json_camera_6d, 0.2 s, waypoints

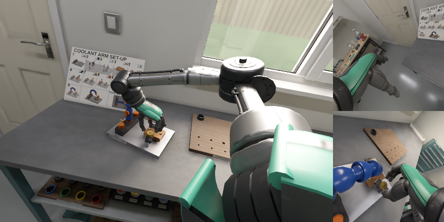R -64 69 594, -15 84 53, 98 4 21, 35, tips 15 21 124, 23 72 125, 6 71 125, -10 40 66, -21 39 59. L -352 -166 161, -14 83 53, 79 42 -45, 96, tips 15 12 123, 21 -106 124, 4 -106 125, -13 -107 122, -28 -104 102. Base. Head -53 26. Camera 487, 14 -83 -53
{"right": {"position": [-0.064, 0.069, 0.594], "rotation": [-0.151, -0.546, 0.824, 0.978, 0.042, 0.206], "gripper": 0.035, "thumb": [0.015, 0.021, 0.124], "index": [0.023, 0.072, 0.125], "middle": [0.006, 0.071, 0.125], "ring": [-0.010, 0.040, 0.066], "little": [-0.021, 0.039, 0.059]}, "left": {"position": [-0.352, -0.166, 0.161], "rotation": [0.596, -0.358, 0.719, 0.790, 0.421, -0.446], "gripper": 0.096, "thumb": [0.015, 0.012, 0.123], "index": [0.021, -0.106, 0.124], "middle": [0.004, -0.106, 0.125], "ring": [-0.013, -0.107, 0.122], "little": [-0.028, -0.104, 0.102]}, "base": [0.000, 0.000, 0.000], "head": [-0.932, 0.460]}

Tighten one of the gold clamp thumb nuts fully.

{"right": {"position": [-0.065, 0.080, 0.602], "rotation": [-0.150, -0.550, 0.822, 0.978, 0.041, 0.206], "gripper": 0.029, "thumb": [0.015, 0.025, 0.124], "index": [0.023, 0.069, 0.125], "middle": [0.006, 0.066, 0.125], "ring": [-0.010, 0.041, 0.066], "little": [-0.022, 0.039, 0.059]}, "left": {"position": [-0.352, -0.166, 0.161], "rotation": [0.596, -0.357, 0.719, 0.790, 0.421, -0.446], "gripper": 0.096, "thumb": [0.015, 0.012, 0.123], "index": [0.021, -0.106, 0.124], "middle": [0.004, -0.106, 0.125], "ring": [-0.013, -0.107, 0.122], "little": [-0.028, -0.104, 0.102]}, "base": [0.000, 0.000, 0.000], "head": [-0.931, 0.459]}
